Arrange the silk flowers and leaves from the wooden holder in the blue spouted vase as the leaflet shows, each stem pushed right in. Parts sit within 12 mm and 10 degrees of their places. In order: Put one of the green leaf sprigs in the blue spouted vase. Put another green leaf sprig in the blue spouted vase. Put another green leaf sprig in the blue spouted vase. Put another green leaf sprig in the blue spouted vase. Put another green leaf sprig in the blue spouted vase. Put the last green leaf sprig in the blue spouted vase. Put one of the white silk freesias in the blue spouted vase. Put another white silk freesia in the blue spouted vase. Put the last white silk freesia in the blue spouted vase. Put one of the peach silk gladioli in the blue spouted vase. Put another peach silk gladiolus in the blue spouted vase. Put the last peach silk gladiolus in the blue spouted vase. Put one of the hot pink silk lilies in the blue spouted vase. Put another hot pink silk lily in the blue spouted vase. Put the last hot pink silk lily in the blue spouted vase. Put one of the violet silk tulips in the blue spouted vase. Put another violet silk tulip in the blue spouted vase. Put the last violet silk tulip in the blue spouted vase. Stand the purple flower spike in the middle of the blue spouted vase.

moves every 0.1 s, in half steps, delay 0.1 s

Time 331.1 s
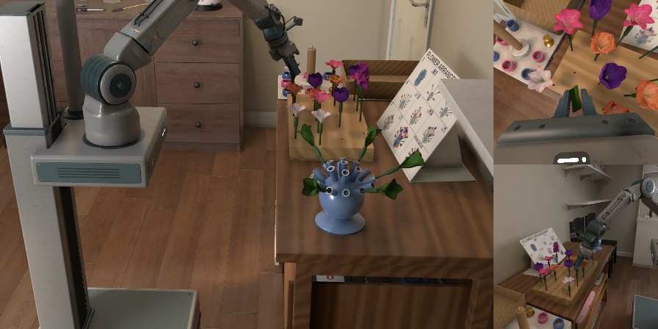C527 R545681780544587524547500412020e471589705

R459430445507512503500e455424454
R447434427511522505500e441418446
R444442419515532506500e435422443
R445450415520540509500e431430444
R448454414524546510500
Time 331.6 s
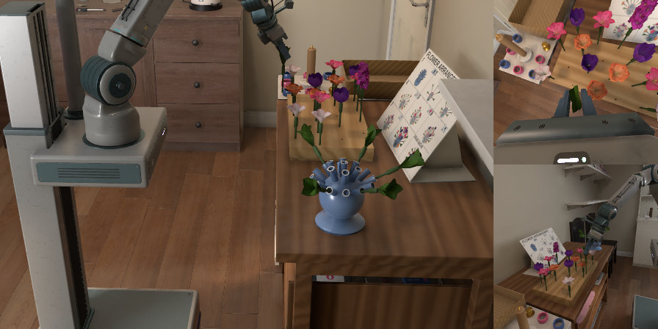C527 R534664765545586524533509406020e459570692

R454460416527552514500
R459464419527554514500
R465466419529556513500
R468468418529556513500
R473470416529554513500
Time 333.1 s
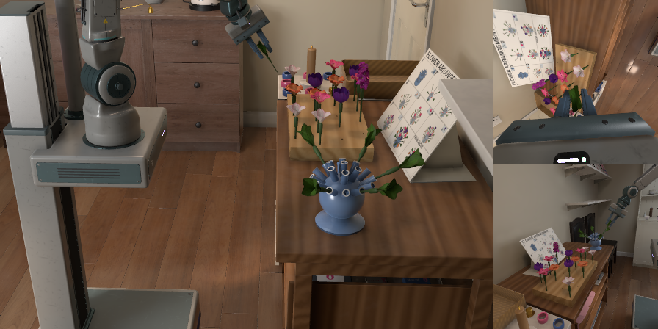C527 R517641696551584520416553489020e418549653

R509498404527556512500
R510502402525556513500
R507506403523556512500
R503510403523556512500
R499514402524558510500
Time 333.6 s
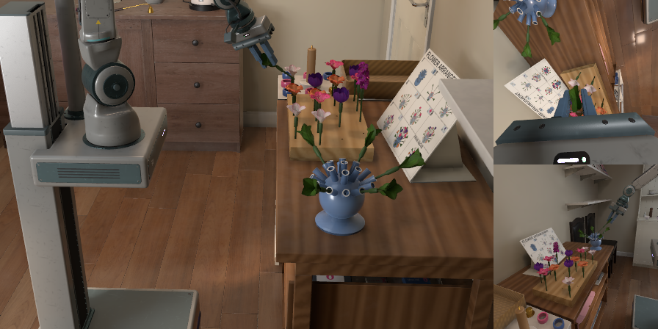C527 R519642671549586515419539544020e414549649

R497516403522558510500
R494518404522558510500
R487522405520558509500
R483526403520558509500
R480532400518556508500
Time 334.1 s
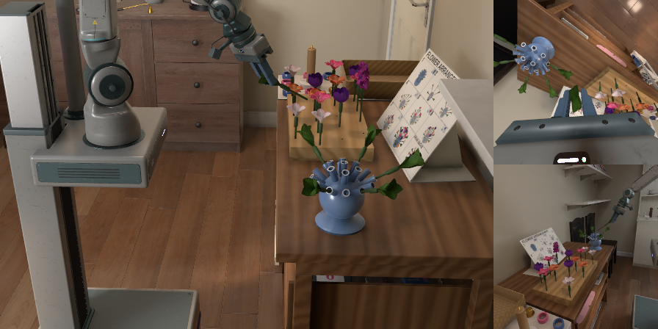C527 R517646646548588507452519586020e415549649

R479536397517554505500
R477544398515546505500
R476550400512538503500
R483560410507528503500
R491564426504518502500
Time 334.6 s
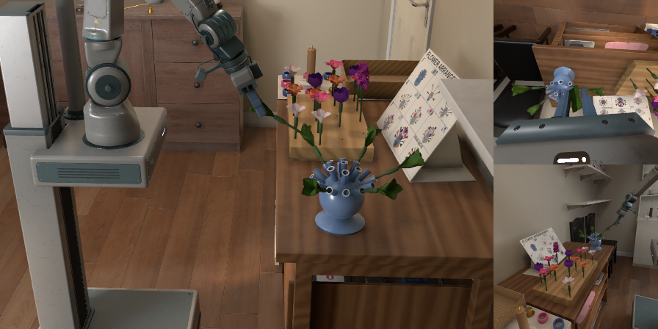C527 R511656619545589501494502600020e423549649

R502560451502510501500
R507548475e564514498
R506526492500502500500
R503508499
hold
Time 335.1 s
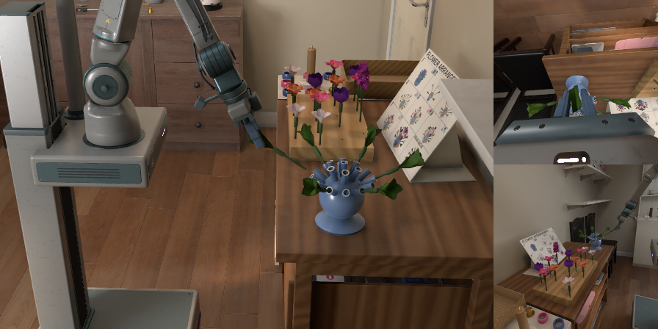C527 R511670608544590498504500600020e441552648

hold
hold
hold
hold
R510512502
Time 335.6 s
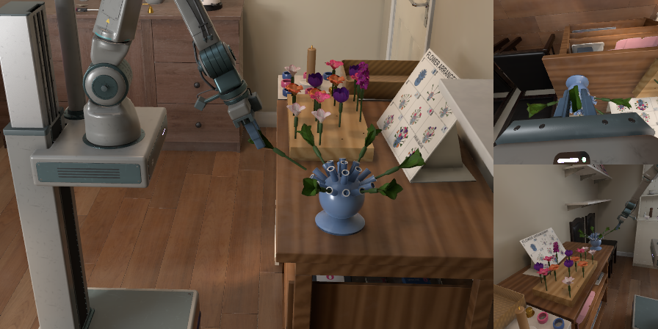C527 R511670608544590498504500600020e441552648

R518526504
R519530502
R515526500
R517520501
R524516500
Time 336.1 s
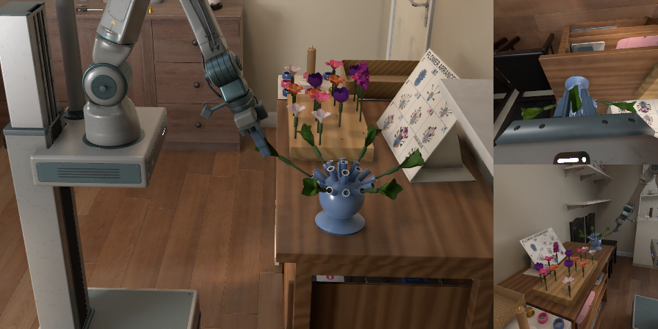C527 R515676608544590498504500600020e448555647

R527516499
R527516499
R524516500
R520512498
R512508499
